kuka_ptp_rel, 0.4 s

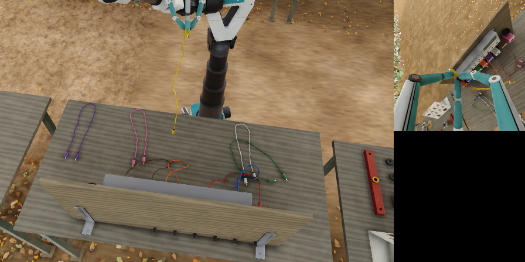R joints 143 57 -78 114 98 -110 -116, 477 -303 819, 71 -10 -70, -69 10 -72, 11, tips 0 -20 199, 8 0 197, -7 0 197. Torso joints 505. Base. Camera 1186 -473 1426, -50 16 -85, 23 97 5

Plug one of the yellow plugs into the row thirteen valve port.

GRIP(14.7)
